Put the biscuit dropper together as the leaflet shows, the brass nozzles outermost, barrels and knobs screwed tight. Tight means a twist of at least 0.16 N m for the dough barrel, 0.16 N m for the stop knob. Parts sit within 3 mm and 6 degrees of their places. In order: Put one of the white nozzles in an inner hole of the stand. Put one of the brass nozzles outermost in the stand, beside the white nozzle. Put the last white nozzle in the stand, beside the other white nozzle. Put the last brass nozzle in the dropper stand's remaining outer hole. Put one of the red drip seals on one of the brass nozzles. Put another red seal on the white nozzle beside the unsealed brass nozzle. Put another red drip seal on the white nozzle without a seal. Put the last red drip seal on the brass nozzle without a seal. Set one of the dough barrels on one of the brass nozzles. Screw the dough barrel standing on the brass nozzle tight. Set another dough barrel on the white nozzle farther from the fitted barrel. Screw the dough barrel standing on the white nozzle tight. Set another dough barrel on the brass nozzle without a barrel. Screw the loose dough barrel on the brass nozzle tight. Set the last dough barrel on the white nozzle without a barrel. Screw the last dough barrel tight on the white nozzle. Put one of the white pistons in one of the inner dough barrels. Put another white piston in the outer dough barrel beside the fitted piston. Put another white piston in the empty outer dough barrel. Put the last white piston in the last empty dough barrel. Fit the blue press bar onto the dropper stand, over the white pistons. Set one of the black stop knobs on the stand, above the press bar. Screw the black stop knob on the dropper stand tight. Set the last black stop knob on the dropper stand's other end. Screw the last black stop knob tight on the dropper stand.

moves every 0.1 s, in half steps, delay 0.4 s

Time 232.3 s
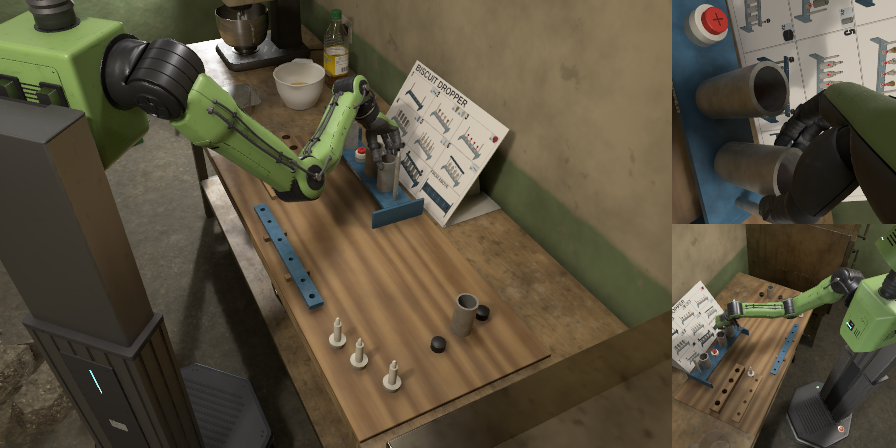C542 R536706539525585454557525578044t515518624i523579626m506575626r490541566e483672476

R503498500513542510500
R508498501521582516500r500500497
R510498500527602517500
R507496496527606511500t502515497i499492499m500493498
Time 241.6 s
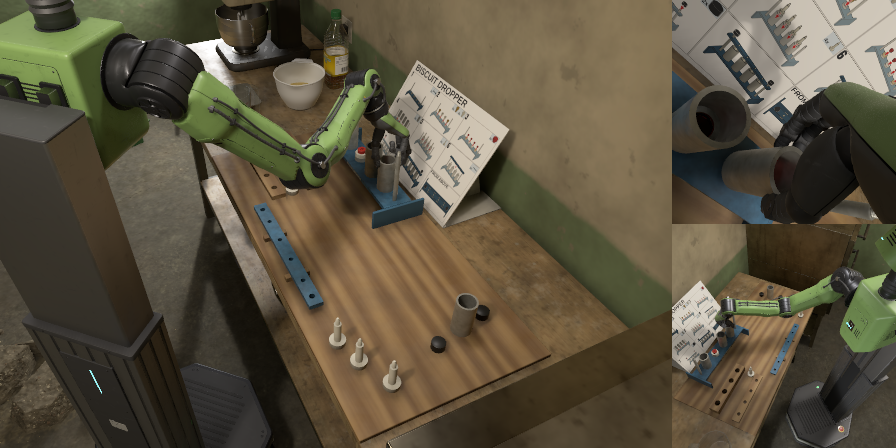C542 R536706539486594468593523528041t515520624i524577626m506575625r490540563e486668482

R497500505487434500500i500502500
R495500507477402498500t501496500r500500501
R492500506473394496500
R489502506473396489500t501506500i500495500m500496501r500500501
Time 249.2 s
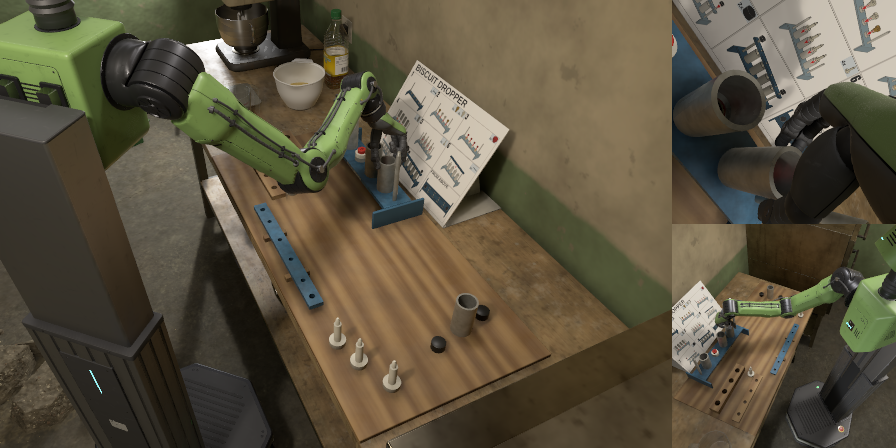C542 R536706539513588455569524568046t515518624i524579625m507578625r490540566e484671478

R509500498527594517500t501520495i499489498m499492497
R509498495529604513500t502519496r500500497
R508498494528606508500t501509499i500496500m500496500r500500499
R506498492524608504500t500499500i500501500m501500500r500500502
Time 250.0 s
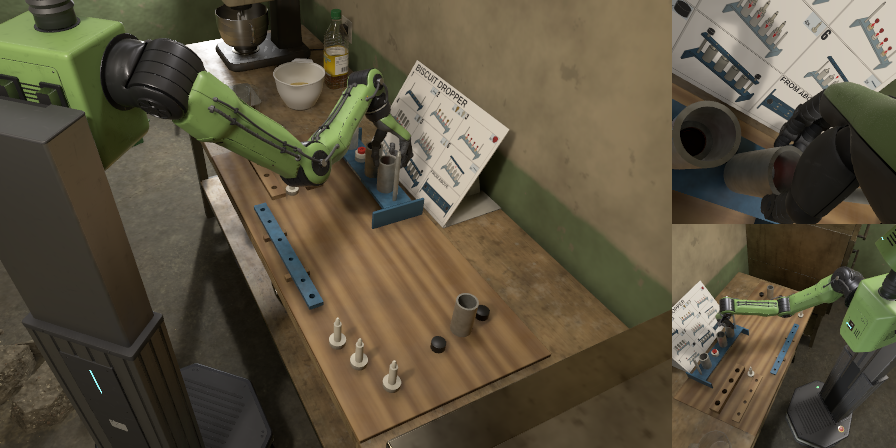C542 R536706539478595481597523500042t514519624i524577625m506576625r490540563e487667484

R495500507477404498500t500497500
R492500506475394495500t500498500r500500501
R491502505473394489500t500506500i500495500m500496500
R488502504472396484500t500505500r500500501
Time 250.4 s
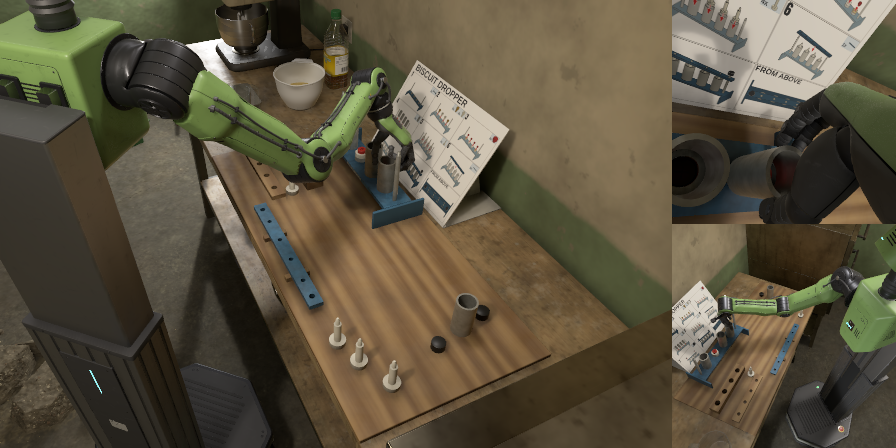C542 R536707539478595479597523504051t515515624i524582625m507580625r490540565e487667484

R490502503477420485500t500505500i500495500m500496500
R494502502488460492500t500504500i499500500m500496501
R500502500503512503500t500499500
R506500501519564513500t500503500i500498500m500499500
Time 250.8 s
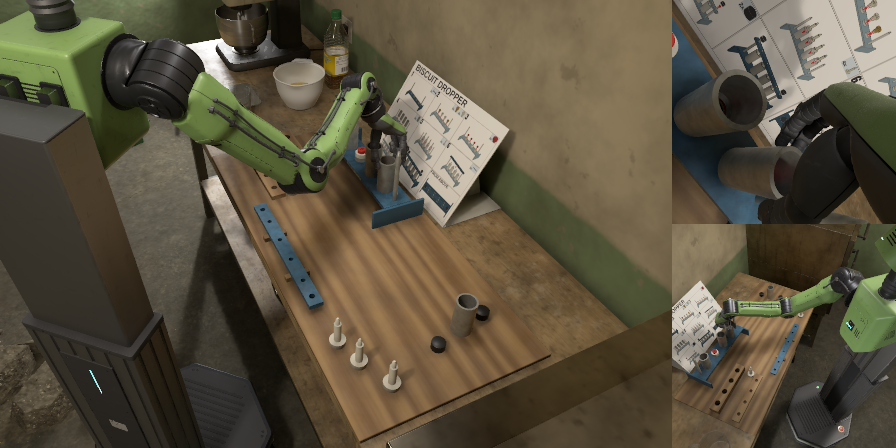C542 R536707539507590456575524562047t515516624i524579625m507578625r490540565e485670480

R509498498527596517500t501510498i500493499m499496498r500500498
R509498495527604514500t502518496i500490499m499492497r500500497
R508498494526606507500t501509499i500496500m500496500r500500499
R506496492525606503500t500498500i500502500m501501501r500500502
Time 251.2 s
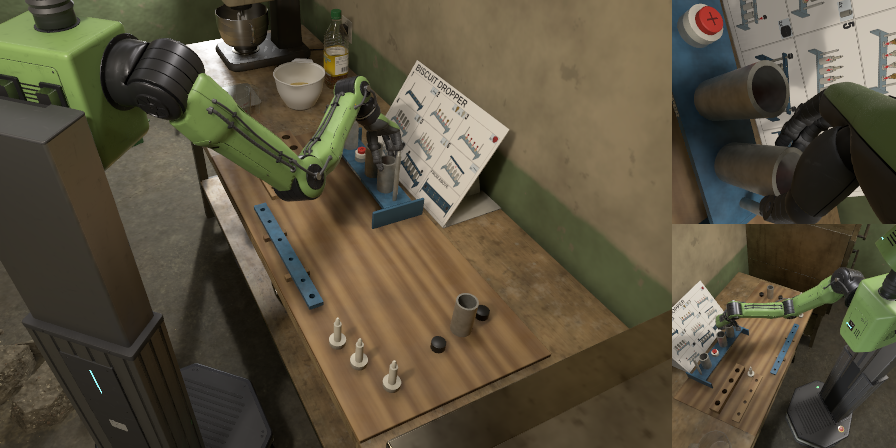C542 R536707539511589456572524566044t515518624i523578625m507576626r490540566e484671479

R503498495518584500500t500497500i499503500m501502501
R502498499509542498500t501496500i499504500m500503500
R498500501497486500500t501496500i500505500m500504500
R497500503486434501500i500501500
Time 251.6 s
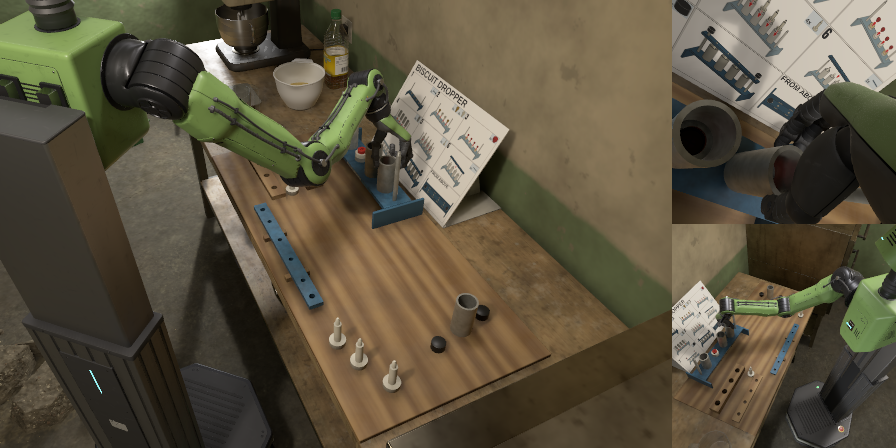C542 R536707539478596480597523501043t514519624i524577625m506576625r490540564e487667484

R495500504477404498500m500503500
R494500505475394495500t500499500i500499500
R491502505473394489500t500506500i501495500m500494500
R488504504472396484500t500505500m500495500
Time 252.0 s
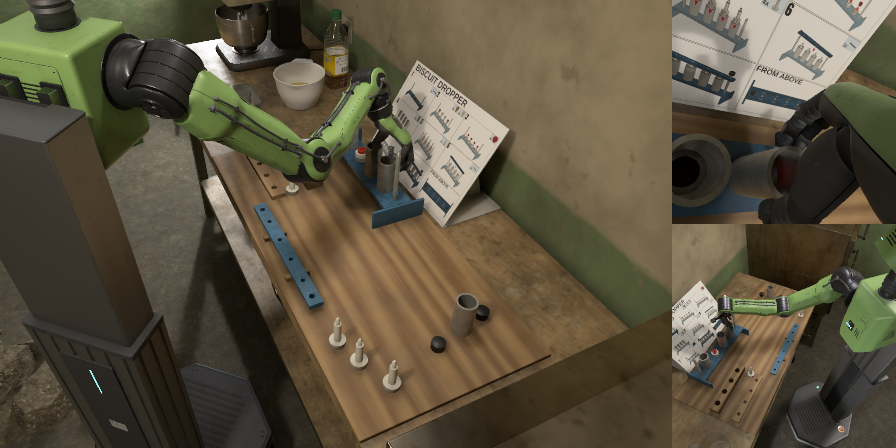C542 R536707539478595479597523504052t515514624i523582625m507580626r490540566e487667484

R488504504477420485500t500505500i500495500m500494500
R493502504488462492500t500504500i499500500m500496500
R497500503497490497500t500503500i499498500m500497499
R498500501t500510498i500494499m499494498r500500498
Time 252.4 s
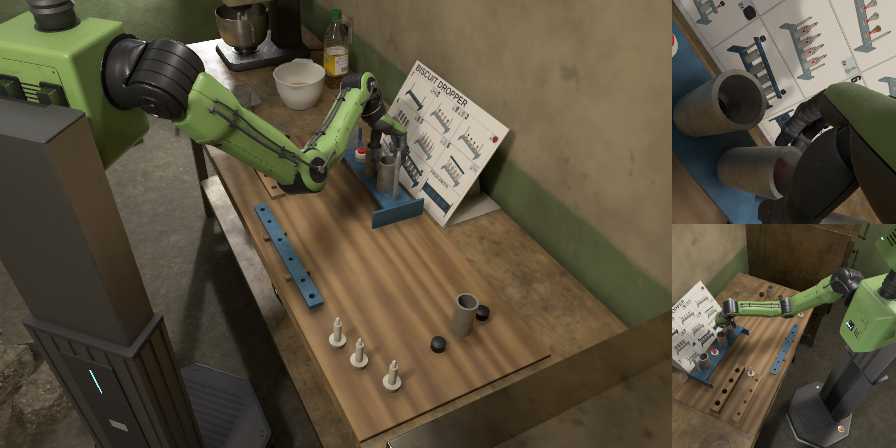C542 R536707539513588455569524568046t515517624i524579625m507577626r490540566e484671478

Rt501518496i500490498m499491497r500500497
R503500500505524506500t501519496i500490498r500500497
R507498499517564514500t501520496i499489499m500490497r500500497
R509498498525594518500r500500497
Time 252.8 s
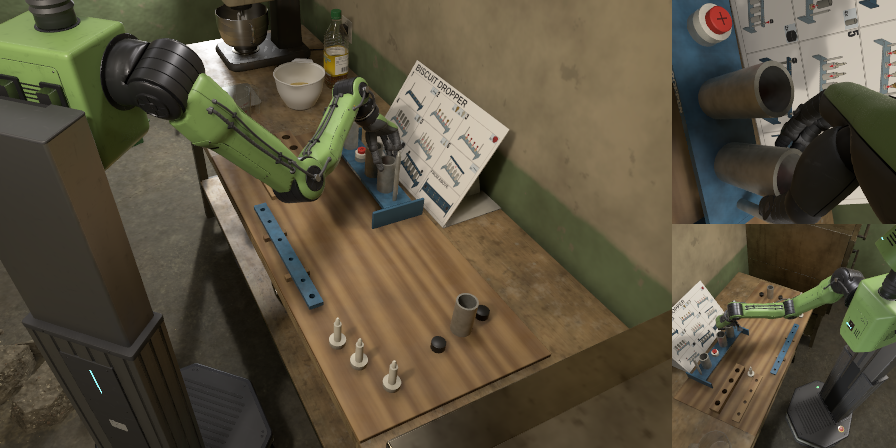C542 R536707539525585454557525578043t515518624i523578625m506575625r490541565e483673476

R510498497527604514500r500500497
R508498494526606507500t501510498i500495499m500495499r500500499
R505498491525606503500t501500500i500501500m500500501r500500502
R502500493518582500500t501499500i500503500m500502501
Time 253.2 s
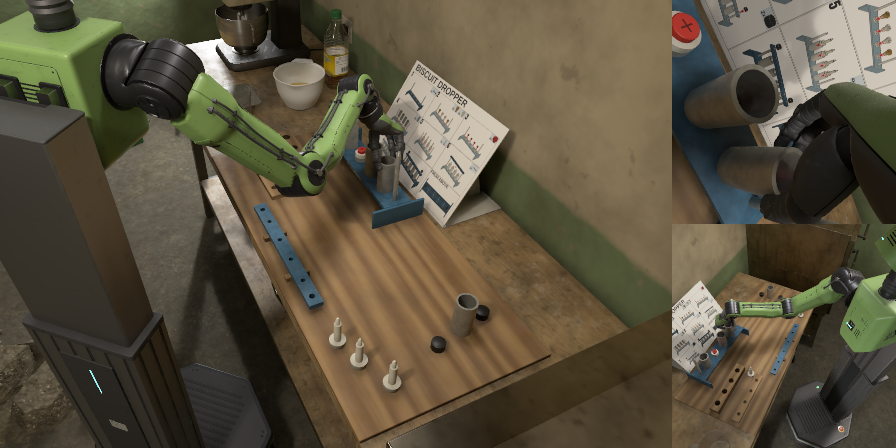C542 R536707539499591459582524552041t514519624i524576625m506574625r490541561e485670481

R500500497509540498500t500498500i500504500m500503500
R498500501497486500500t500497500i500505500m500504500
R497500505486436501500t500495500i500503500m500504500r500500501
R497500505477404498500r500500502
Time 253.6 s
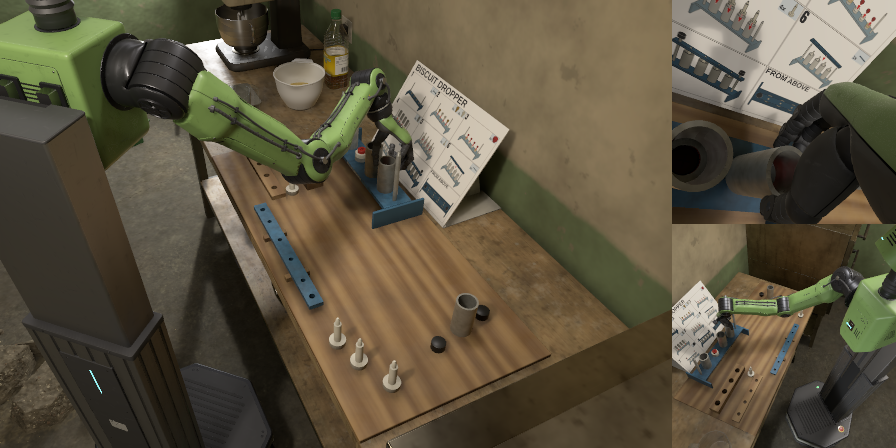C542 R536707539476596486597523488044t515518624i524577626m506576626r490541562e487666485

R492502506475394495500r500500503
R491502505473396489500t500506500i500495500m500495500r500500503
R488502504472396484500t500506500
R490502503477420485500i500495500m500495500
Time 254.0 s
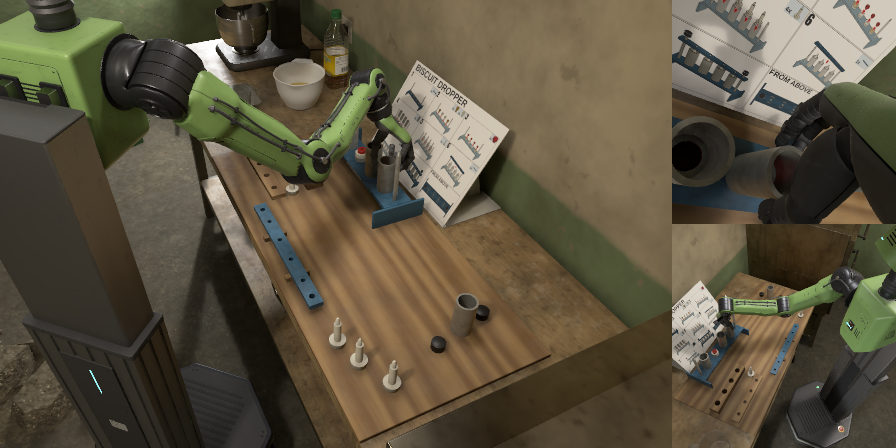C542 R536707539484594471595523522052t515513624i524581626m506581625r490541563e486668483

R493502504488460492500t500504500i500499500m500495500
Rt500503500i499497500m500498500
R498500501500500500500t501510498i499493499m500495498r500500498
R498500501t501518496i499490498m500492497r500500497
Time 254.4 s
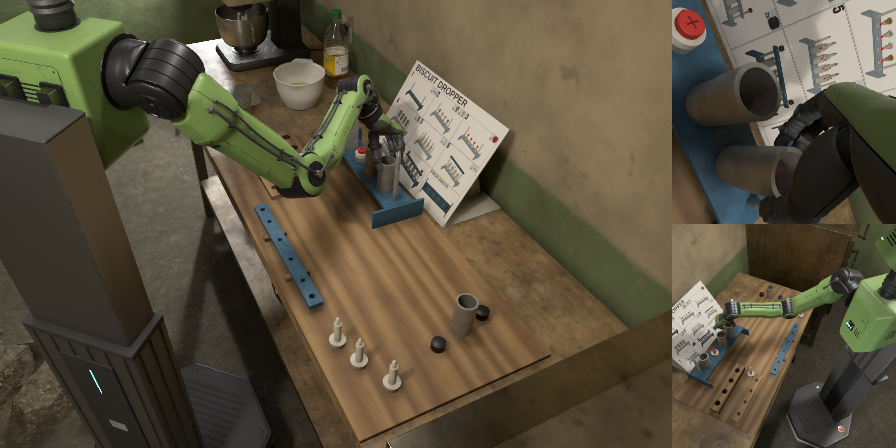C542 R536707539518587454564525572045t515517624i524578626m506576625r490541566e484671478

R500500500505518503500t502527493i499486497m500488496r500500497
R503498500513548510500t502530492i499484497m500487496r500500497
R506498501517570514500t503531491i499483497m500485496r500500497
R507498499519578513500t504530491r500500497
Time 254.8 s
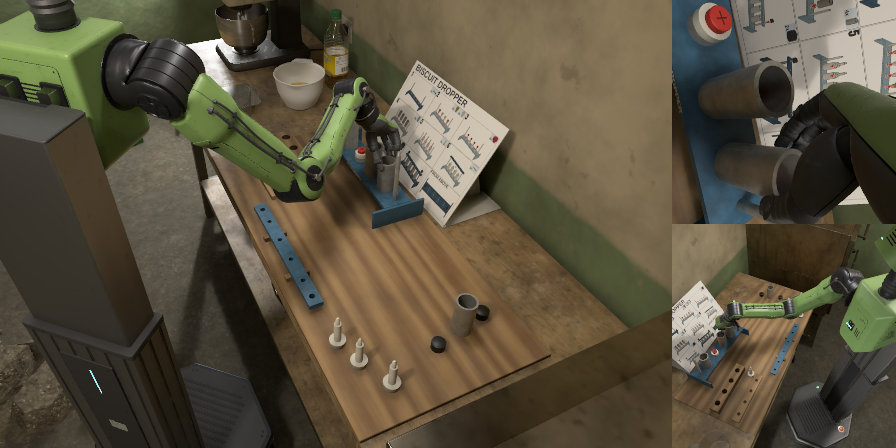C542 R536707539524585454558525578042t515519624i523577625m506574625r490541564e483673476

R506498498520580509500t505531491r500500497
R505498496521580506500r500501497
R503498495518580503500t505530491i498485497m500486496r500501497
R502498496518580500500t505528492m500487496
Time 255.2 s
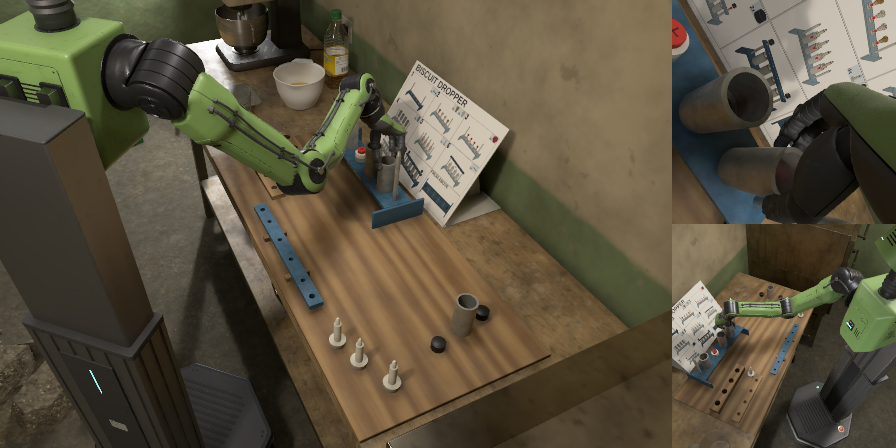C542 R536707539497592460584524549040t513520624i524576625m506574625r490541560e485669481

R500500497514564499500t506527492i498486497r500501499
R499500498506532501500t508526493i498487497r500501499
R500500500501510502500t510525494i498488498m499487497r500501499
R500500500t510524494
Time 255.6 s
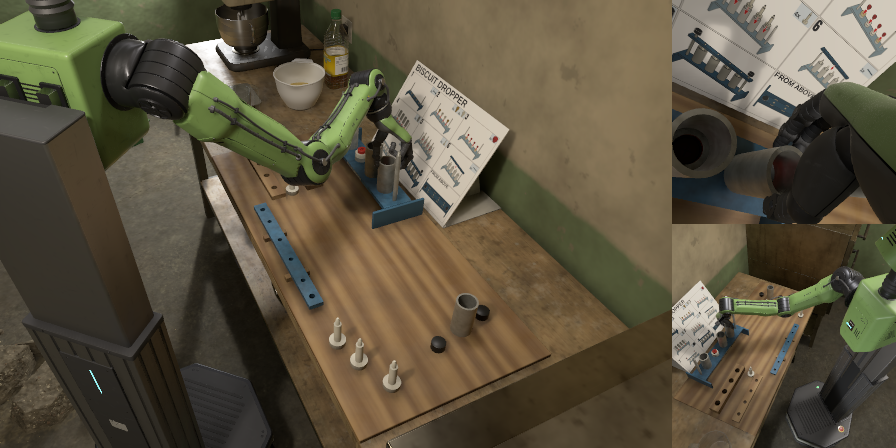C542 R536707539479595479597523504039t512520624i525575625m507574625r490542557e486667483

Ri497489498m499488497
Rt505512498i498494499m500494499
Rt499500500i500499500m501500500
Rt499499500i501501500m500502500
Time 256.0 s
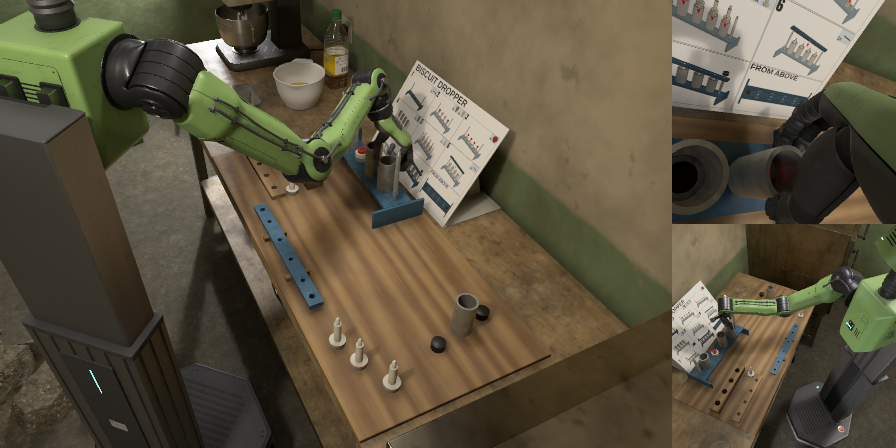C542 R536707539476596488596522484039t511520624i525575625m507574625r490543556e487666484

Rt499498500i501503500m500503500
Rt500497500i500504500m500504500
Rt501491500i499507500m500507500r500499503
Rt503493500i499504500m500505500r500498506
